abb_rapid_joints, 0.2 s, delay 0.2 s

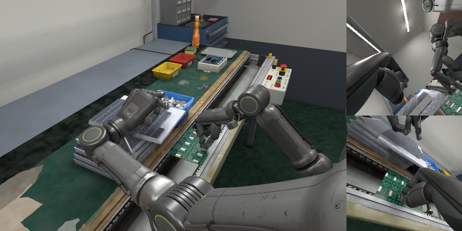R joints -5 -8 134 -11 -86 0, 474 -246 10, 9 -1 -100, 98 -16 9, 0, tips 18 48 148, 21 61 149, 8 52 82, -11 48 74, -25 47 66. L joints 42 -11 51 100 -87 -103, 600 -192 152, -11 -92 -37, 29 33 -90, 0, tips 25 -53 95, 20 -57 148, 7 -52 89, -12 -48 79, -26 -46 72. Torso joints 715. Camera 257 424 543, 39 -76 -52, -89 -46 1
T_ROB_R: MoveAbsJ [-5.2,-8.4,134.3,-10.7,-86.5,0.1], vmax, fine, tool0;
T_ROB_R: g_MoveTo 0.0;
T_ROB_R: Set_thumb [17.7,48.5,148.2];
T_ROB_R: Set_index [21.4,60.6,149.3];
T_ROB_R: Set_middle [7.8,52.1,82.5];
T_ROB_R: Set_ring [-11.5,48.0,73.7];
T_ROB_R: Set_little [-24.8,47.5,66.4];
T_ROB_L: MoveAbsJ [42.2,-11.0,51.3,99.6,-87.1,-103.4], vmax, fine, tool0;
T_ROB_L: g_MoveTo 0.0;
T_ROB_L: Set_thumb [25.2,-52.8,95.4];
T_ROB_L: Set_index [20.4,-57.0,148.2];
T_ROB_L: Set_middle [6.9,-52.2,88.9];
T_ROB_L: Set_ring [-11.9,-47.5,78.8];
T_ROB_L: Set_little [-26.4,-45.8,71.5];
Set_torso [715.5];

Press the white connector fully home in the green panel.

T_ROB_R: MoveAbsJ [-6.1,-8.4,132.6,-10.4,-84.0,0.2], vmax, fine, tool0;
T_ROB_R: g_MoveTo 0.3;
T_ROB_R: Set_thumb [17.8,54.8,145.3];
T_ROB_R: Set_index [21.4,56.5,147.4];
T_ROB_R: Set_middle [7.8,52.1,83.6];
T_ROB_R: Set_ring [-12.4,48.0,75.2];
T_ROB_R: Set_little [-24.7,46.7,67.9];
T_ROB_L: MoveAbsJ [42.4,-11.0,50.9,99.8,-87.1,-103.6], vmax, fine, tool0;
T_ROB_L: Set_thumb [25.2,-52.9,95.5];
T_ROB_L: Set_index [20.3,-56.8,148.6];
T_ROB_L: Set_middle [6.9,-51.8,89.2];
T_ROB_L: Set_ring [-11.9,-47.5,78.7];
T_ROB_L: Set_little [-26.4,-45.8,71.4];
